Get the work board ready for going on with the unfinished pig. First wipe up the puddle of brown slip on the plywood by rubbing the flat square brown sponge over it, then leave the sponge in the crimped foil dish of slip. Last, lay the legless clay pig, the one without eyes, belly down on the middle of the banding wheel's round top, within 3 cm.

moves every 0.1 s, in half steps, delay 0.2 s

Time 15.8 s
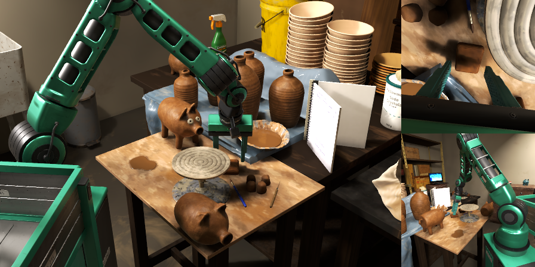C530 R519703556501596528400500506070e449565539

R500512498
hold
hold
R499498498
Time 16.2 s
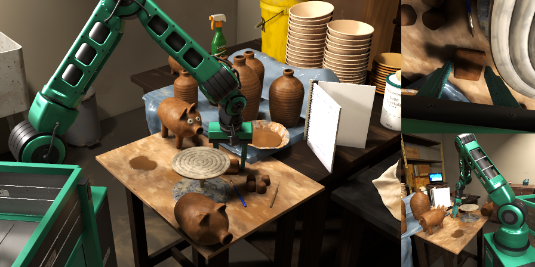C530 R519707556501596528400500506070e451567540

hold
R500500498500500500477
hold
hold
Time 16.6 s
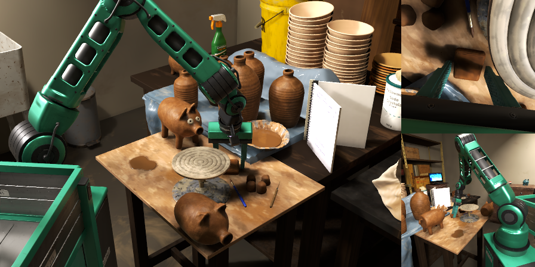C530 R519707556501596528400500506070e451567540

hold
hold
R499498498
R499486498
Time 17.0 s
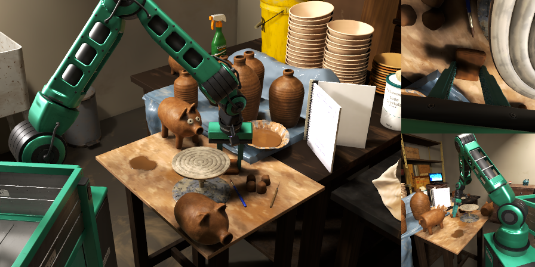C530 R519707556501596528400500506048e451567540

R498464500
R492436506
R485414513
R476408517500496500500
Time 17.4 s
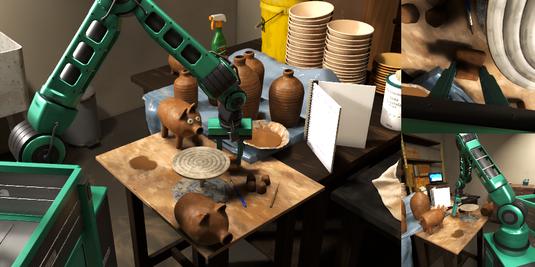C530 R518700557502596528400500506047e446563538

R467410519500486500500
R460426515500476500500
R457442508500468500500
R452454503500462502500
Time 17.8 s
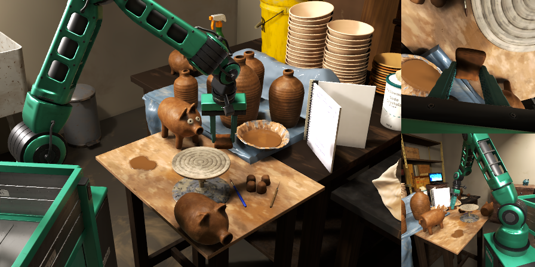C530 R512682561500596528400501496047e433555533

R449464496500460502500
R448472494500460500500
R446480492500460500500
R445488489500462502500e483498512
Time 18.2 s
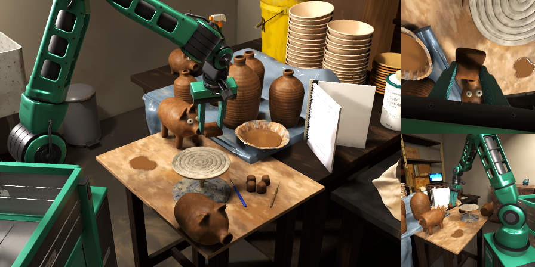C530 R501673561492596526405501468047e426551529

R445492487500462502500
R449496488500462500500
R450502486500462500500
R451506489500462502500
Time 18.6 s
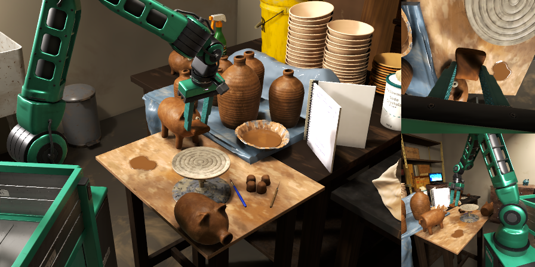C530 R490672559485596523418501442047e420548527

R451510489500460502500
R453512489500462500500
R453514489500462500500
R455516490498462500500
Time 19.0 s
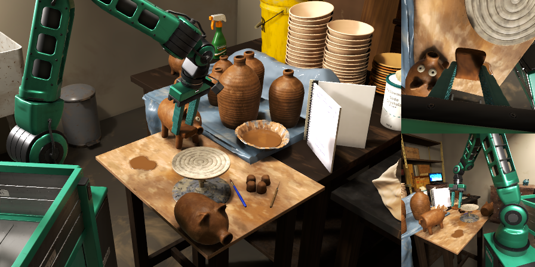C530 R479674557478596518438501421047e416547527

R457520490498462500500
R457522490500462500500
R459522490500462500500
R459524492500462500500
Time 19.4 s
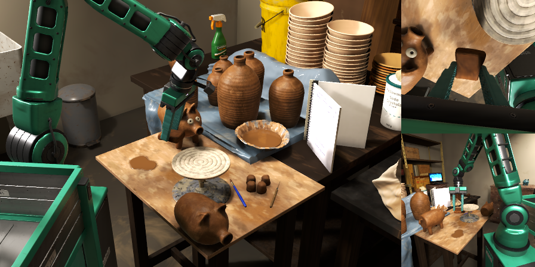C530 R470679556474596510464500407047e412546527

R459526492500462500500
R459528490498462500500
R459530490498462500500
R459532492500460500500
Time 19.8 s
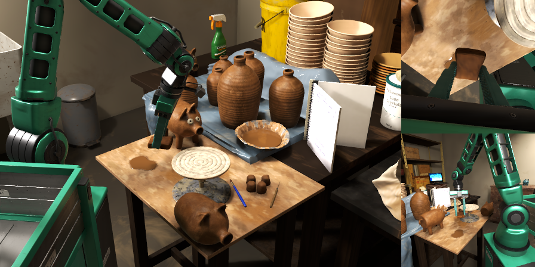C530 R461685554473596503492500400047e410546528

R459536492500460500500
R458540494500462500500
R458544494500462500500
R462548497500466500500
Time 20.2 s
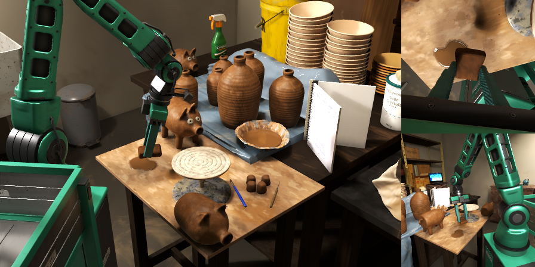C530 R452693553473596495521500402047e408547531

R467552501500476500500e511526576
R474550504500484500500
R485542505
R495526505
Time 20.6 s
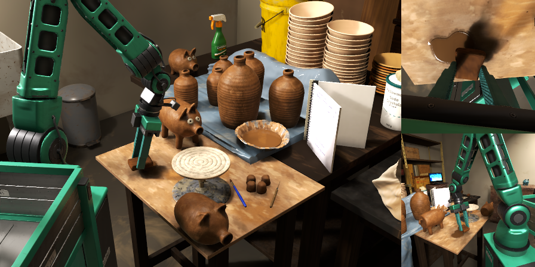C530 R444704554474596489540500408047e409550541

R498510501
hold
hold
hold
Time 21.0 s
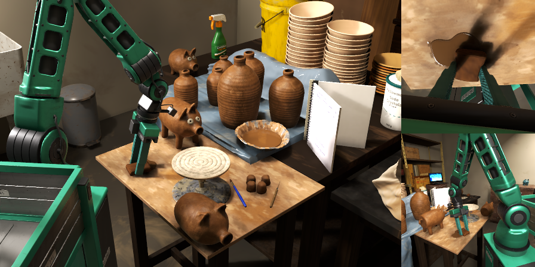C530 R444707554474596489540500408048e411551545

hold
hold
hold
R492498515500500498500
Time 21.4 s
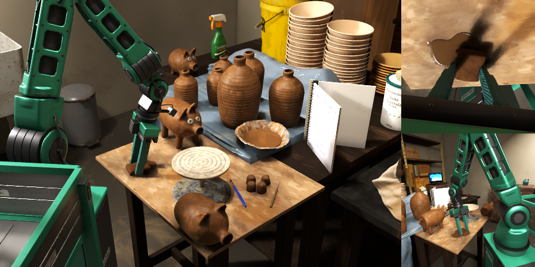C530 R444707554474596489540500408048e411551545

R484498533
R480498541
R483498539
R483498539
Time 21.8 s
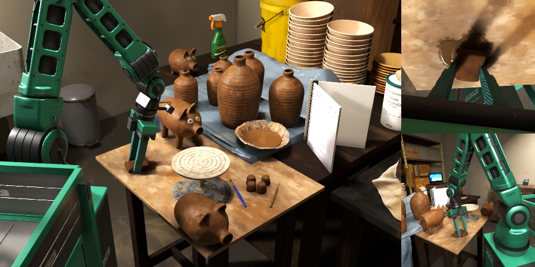C530 R441707560475596489540500408047e409551546

R483498539
R483498539
R483498539
R487488528
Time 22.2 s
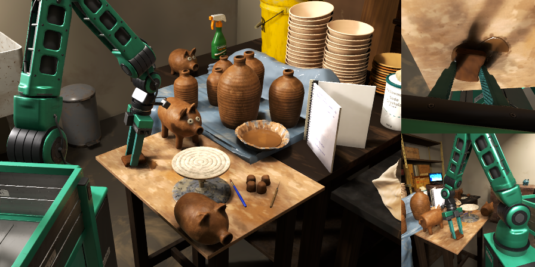C530 R437707569475596489540500408047e407552548

R492480517
R492484515
R491496521
R492508519
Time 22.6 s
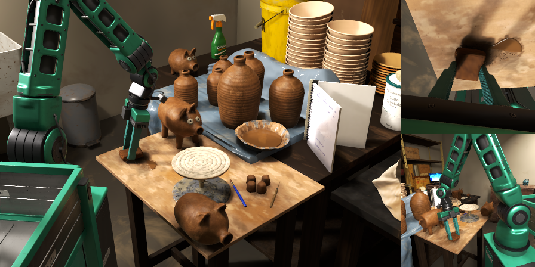C530 R435705574475596489540500408047e405551547

R493516511
R495512503
R497502497
R502498499
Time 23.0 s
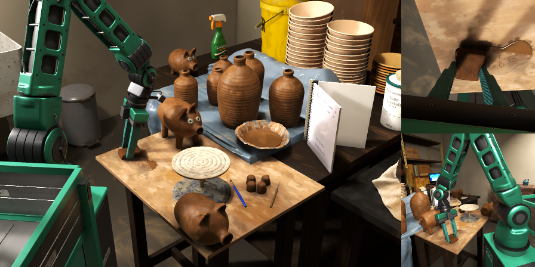C530 R433707578475596489540500408048e405553551

R514500503
R529500509
R538498513
R544498512
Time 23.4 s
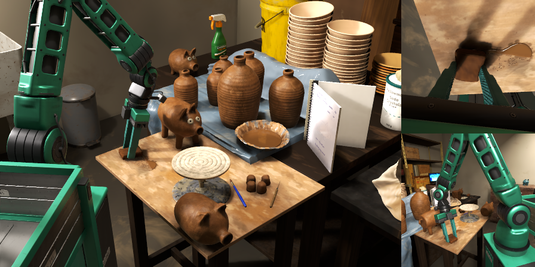C530 R436707579475596489540500408047e407553552

R542500504
R537500484
R529498464
R523498452
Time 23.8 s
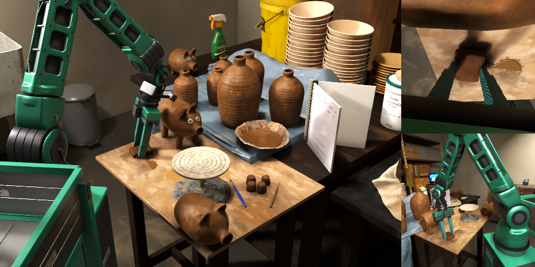C530 R445707579475596489540500408047e411556555

R522498452
R522498452
R520498451
R522498452
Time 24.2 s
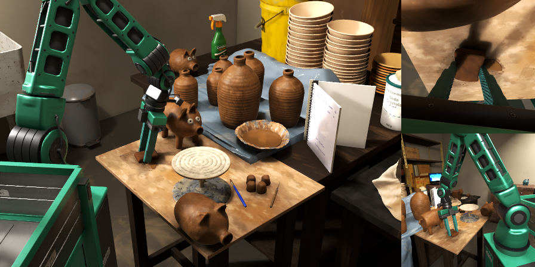C530 R449707570475596490540500408047e413555552

R519500453
R520500451498500500500
R519496453
R514488464
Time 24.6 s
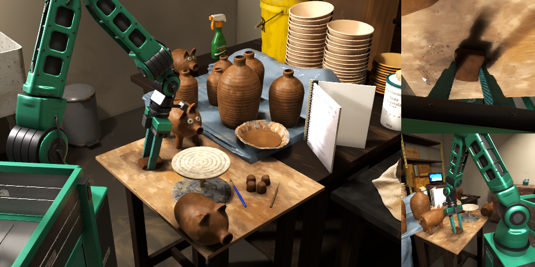C530 R454707560475596489540500408047e415555550

R510482476
R509484478
R510494476e508512520
R507508479e515518532
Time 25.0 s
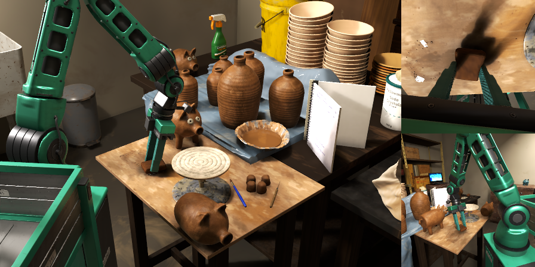C530 R457705554475596489540500408047e416553547

R506518485e520522538
R509512490e519520533
R509502496e514516528
R500500500
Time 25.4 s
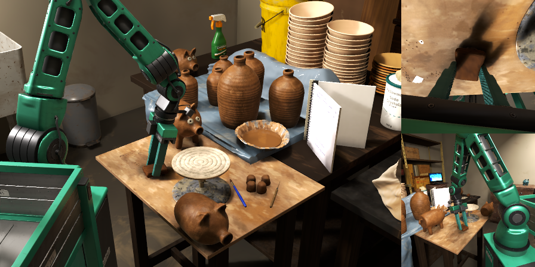C530 R458707551475596489540500408048e418555549

R489500502
R485498505
R486498509
R486500515
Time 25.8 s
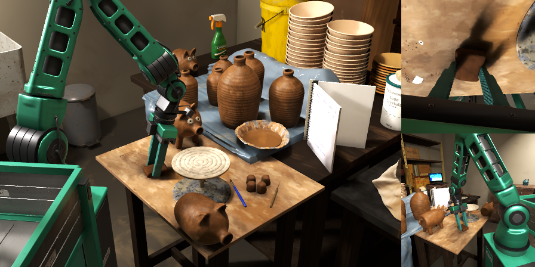C530 R457707552475596489540499408047e417555549

R485496519
R492480519
R503462515
R519446508502508500500
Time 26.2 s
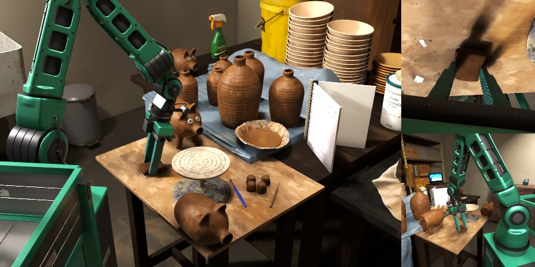C530 R454706556475596489540499408047e414553548

R534434506501516502500
R547430503503524505500
R551438502503526507500
R549450499503524505500
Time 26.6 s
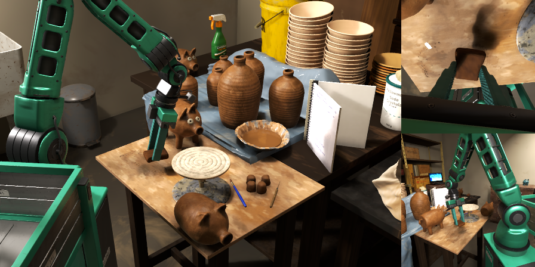C530 R461693558473596492530501405047e413550540

R535468498501518504500
R519482496
hold
hold
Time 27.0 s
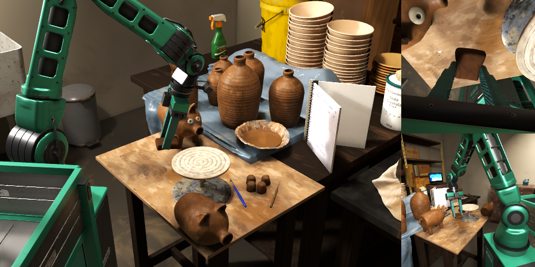C530 R469685558469595497517502401047e417551538

hold
R500498498500502500500
R504496499
R525482500501510502500
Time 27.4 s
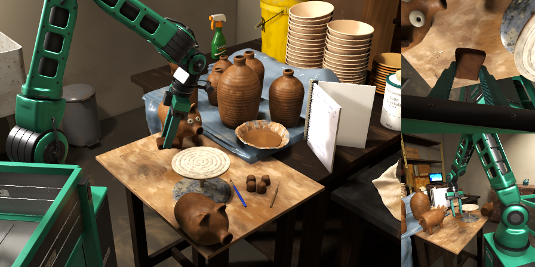C530 R469685558469595497516502401047e418551538

R549466499503520505500
R570456500503530505500
R579456504503536507500
R583462507504538507500
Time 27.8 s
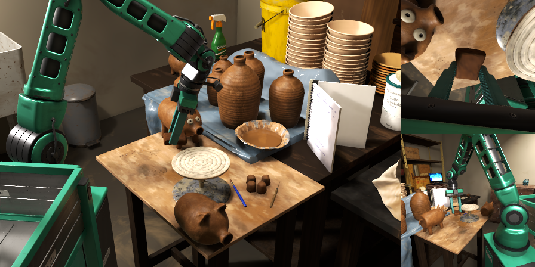C530 R478679559467594503503504400047e424552537

R580468510504538507500
R576474516504538507500
R575482522504538507500
R577486524504540507500
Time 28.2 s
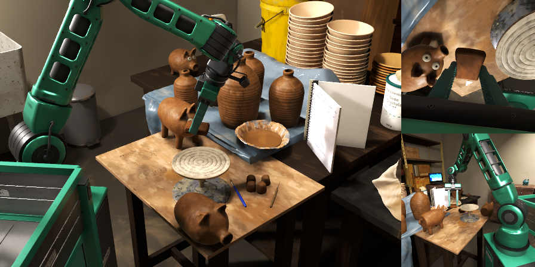C530 R495672561465593514475505403047e441558531

R574490527504538507500
R570496533506538508500
R571502537506540508500
R571506539504540507500
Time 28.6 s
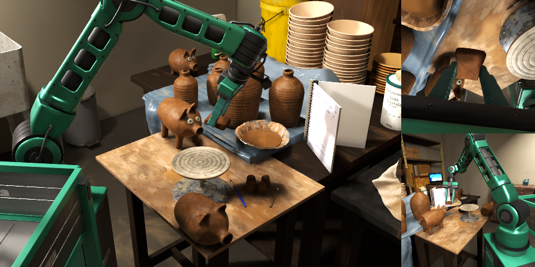C530 R511670568465590526448505414047e457566522

R571510539504538507500e557550501
R573518540505538505500
R572526541505538505500
R573538540503538507500
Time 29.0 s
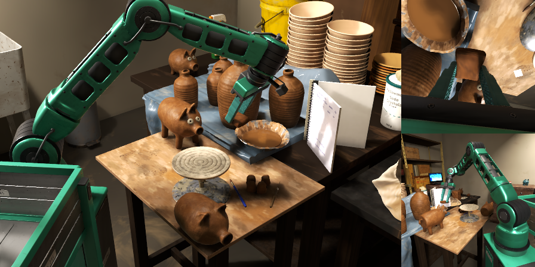C530 R527673577470588538426503433047e469576518

R572550535503538507500
R563562529503532503500
R555570521503526503500
R538562515502514500500
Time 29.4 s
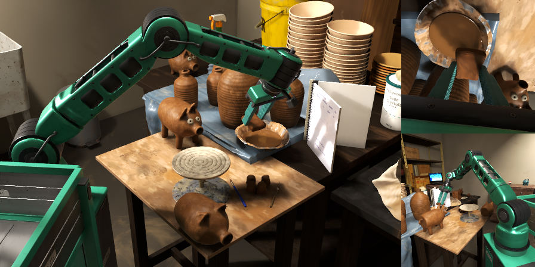C530 R542683584477585546411500455047e478586517

R523546505
R511534505500502498500
R508526500
R504514499
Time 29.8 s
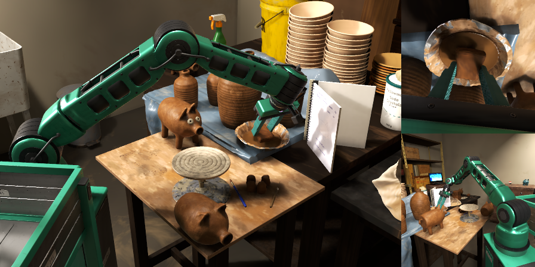C530 R548695587479585549408500460047e483593519

hold
hold
hold
hold
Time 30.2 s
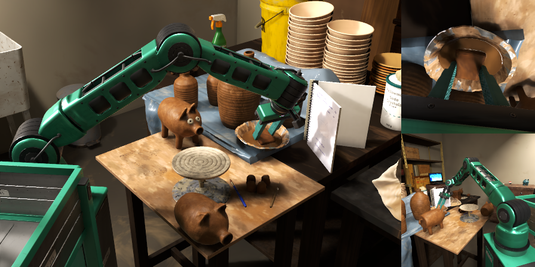C530 R549697587479585549408500461047e484594519

hold
hold
hold
hold
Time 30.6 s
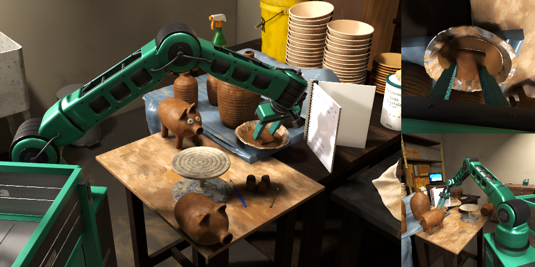C530 R549697587479585549408500461047e484594519

hold
R499498498500500500528
hold
hold
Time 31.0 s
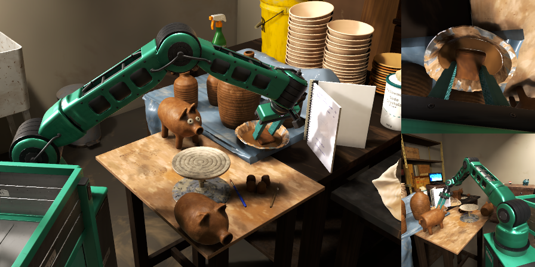C530 R549697587479585549408500461047e484594519

hold
hold
hold
R501496496
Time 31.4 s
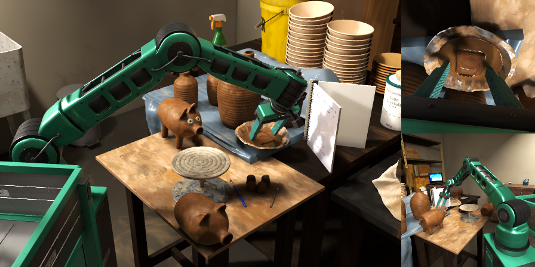C530 R548697587479585549408500461075e484594519

R498478491
R495458485
R484440463497498497500
R472434444491496496500e460448513
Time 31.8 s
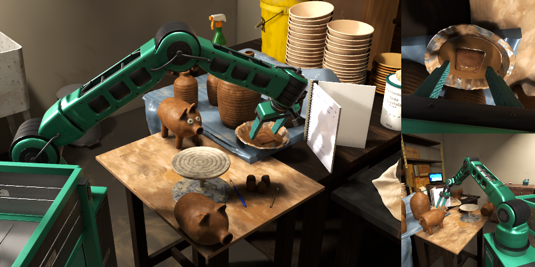C530 R548692585480585549408500461075e482592518

R461434427486496491500
R455448418480494489500
R450452406476494486500
R448462406475494486500
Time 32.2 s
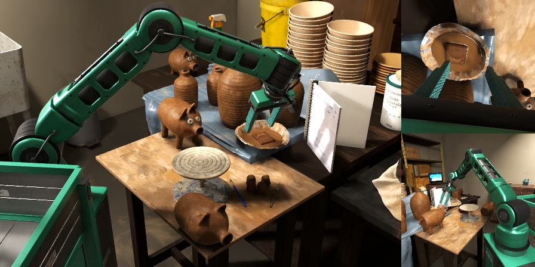C530 R541679571484590540409502458075e469576519

R446466403475492486500
R447470401473492485500
R447474401471492485500
R445474401469492485500
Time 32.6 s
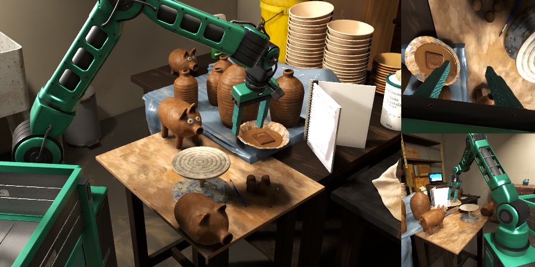C530 R530672551493597523412505453075e448560524

R445476399467492484500e398462542
R446478397467492484500e398466532
R444482397469492483500
R446484397469492483500
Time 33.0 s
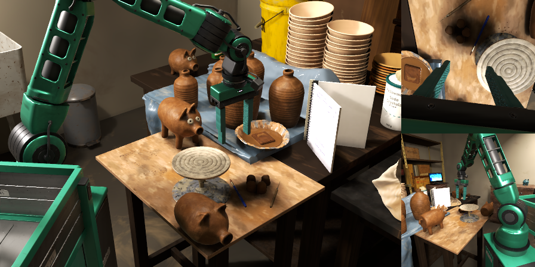C530 R518667531504600501415505447075e425550528

R444486399469492485500
R444488399469492485500
R445492399471494485500
R445496399473494485500
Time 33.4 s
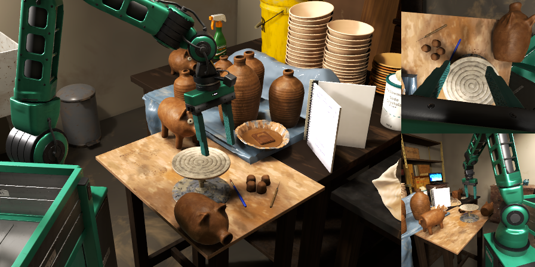C530 R506665510517597483419504442075e405544518

R448502404476494488500
R452508413478496489500
R465510437483498492500
R479508458489498495500
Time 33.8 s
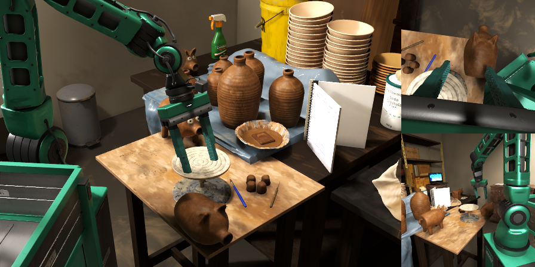C530 R495666490527591468422502438075e395542498

R491504477
hold
R500498498498500500500
hold
